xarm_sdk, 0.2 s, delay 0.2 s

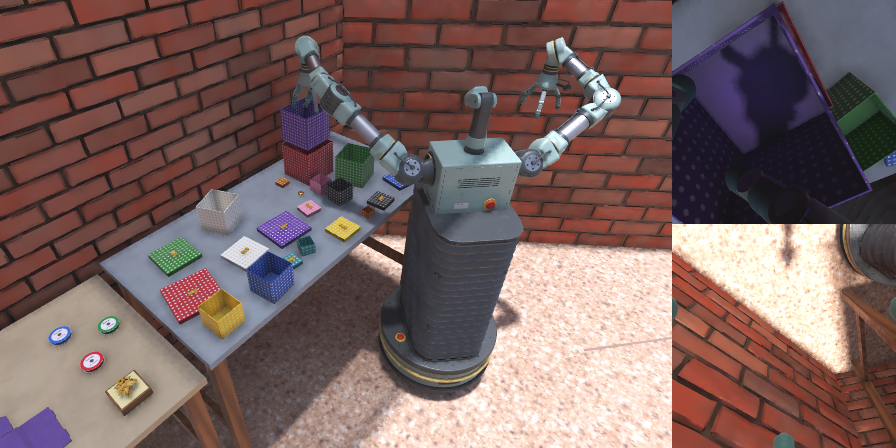R 399 -420 1126, 0 0 -100, 0 100 0, 142, tips 0 -82 147, 71 41 147, -71 41 147. L 487 545 1143, 2 -2 -100, 72 -70 3, 103, tips 0 -34 130, 63 -36 150, -63 -36 150. Base. Camera -1245 589 1936, 76 -6 -64, -9 -100 -1
right.set_servo_cartesian([399.3, -419.7, 1125.9, 179.9, -0.2, 180.0])
right.set_gripper_position(850)
right.move_thumb(0.0, -81.8, 146.7)
right.move_index(70.7, 40.8, 146.7)
right.move_middle(-70.7, 40.8, 146.7)
left.set_servo_cartesian([486.7, 545.3, 1143.5, 178.4, 0.1, 45.7])
left.set_gripper_position(615)
left.move_thumb(0.0, -33.8, 129.8)
left.move_index(62.8, -35.8, 150.4)
left.move_middle(-62.6, -35.8, 150.0)
base.move(0.0, 0.0, 0.0)

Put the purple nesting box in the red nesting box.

right.set_servo_cartesian([398.6, -419.4, 1126.3, 179.9, -0.1, 180.0])
left.set_servo_cartesian([489.9, 542.0, 1137.9, 178.1, -0.1, 44.5])
left.set_gripper_position(746)
left.move_thumb(0.0, -33.9, 129.5)
left.move_index(79.9, -38.6, 143.8)
left.move_middle(-78.9, -38.5, 143.9)
base.move(0.1, -0.1, 0.0)
